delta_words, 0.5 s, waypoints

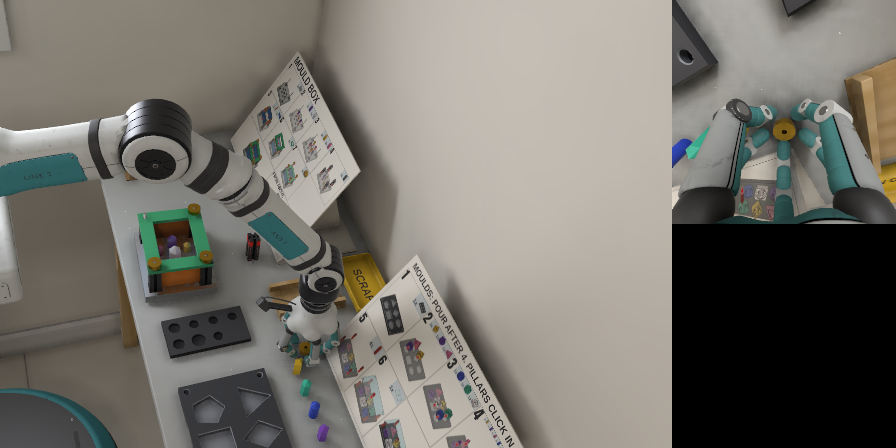R 142 1319 901, 0 100 0, 85 0 52, 38, tips 0 -27 147, 26 -9 147, 16 22 147, -16 21 146, -26 -8 146. Base. Camera 1335, 11 72 68, 99 -15 0

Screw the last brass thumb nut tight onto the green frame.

R right 0 close 27t500511500i490504500m495493500r505494500l507503500 B500500500
